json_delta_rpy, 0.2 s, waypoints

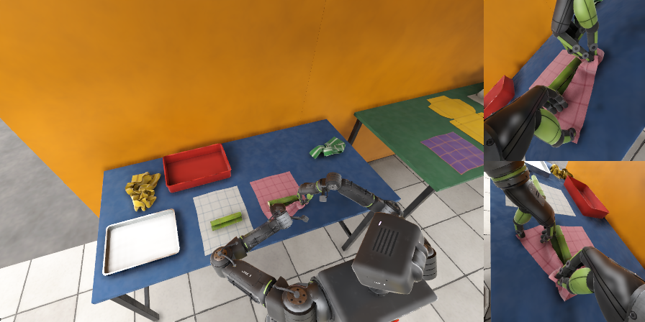R 486 -84 860, -10 3 -99, 71 70 -5, 0, tips 14 41 125, 23 49 125, 6 51 127, -10 43 56, -22 42 51. L 461 57 819, 3 -2 -100, -94 33 -3, 44, tips 15 -17 124, 21 -76 125, 4 -76 125, -12 -77 122, -27 -79 109. Base. Camera -35 405 1909, 64 -19 -74, -31 -95 -2

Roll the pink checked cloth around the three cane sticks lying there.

{"right": {"position": {"x": -0.1, "y": 0.0, "z": 0.2}, "thumb": {"thumb_x": 4.7, "thumb_y": 30.5, "thumb_z": -14.5}, "index": {"index_x": -4.1, "index_y": -15.4, "index_z": -7.2}, "middle": {"middle_x": -1.2, "middle_y": -16.5, "middle_z": -9.5}, "ring": {"ring_x": -0.2, "ring_y": -0.3, "ring_z": 0.5}, "little": {"little_x": 0.7, "little_y": -0.6, "little_z": -0.3}}, "left": {"position": {"x": -0.1, "y": -0.1, "z": -3.5}, "index": {"index_x": 0.0, "index_y": -0.1, "index_z": 0.0}, "middle": {"middle_x": -0.1, "middle_y": -0.5, "middle_z": 0.1}, "ring": {"ring_x": 0.0, "ring_y": -0.2, "ring_z": 0.0}, "little": {"little_x": 0.1, "little_y": -0.7, "little_z": 0.0}}}
